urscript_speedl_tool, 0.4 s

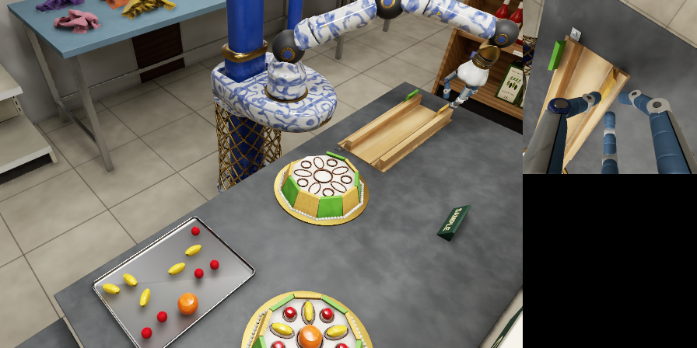R 633 724 1122, -17 97 18, 65 25 -72, 30, tips 0 -23 147, 20 11 147, -20 11 147. Base. Camera 1675, 1 69 73, 100 -1 0

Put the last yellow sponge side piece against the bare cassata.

speedl(in_tool([0.001, 0.000, 0.064, 0.00, 0.00, 0.00]), a=5)
rq_move(219)
set_thumb([0.000, 0.016, 0.000])
set_index([-0.011, -0.007, 0.000])
set_middle([0.011, -0.007, 0.000])
set_base([0.000, 0.000, 0.000])
